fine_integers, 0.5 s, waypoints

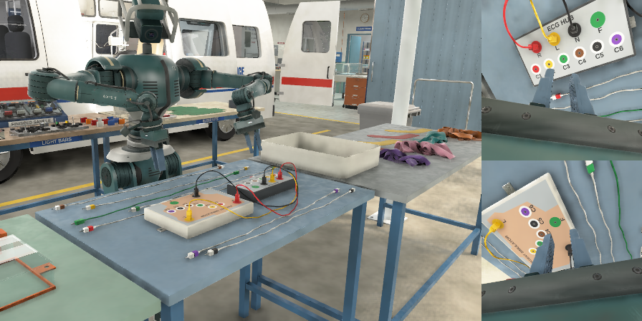R 420 -250 163, 10 12 -99, -97 22 -7, 25. L 464 179 161, 28 12 -95, -55 -79 -26, 24. Base. Camera 1469 -1053 523, -64 73 -25, 75 66 2
41962,-25045,16323,-18664,23316,460,2492,46372,17923,16057,-27792,9010,-3439,2418,0,0,0

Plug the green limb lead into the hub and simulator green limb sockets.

36812,-35000,13708,-22082,24538,-4547,2482,37863,20376,13466,-23900,13090,2212,2481,15,-2,0
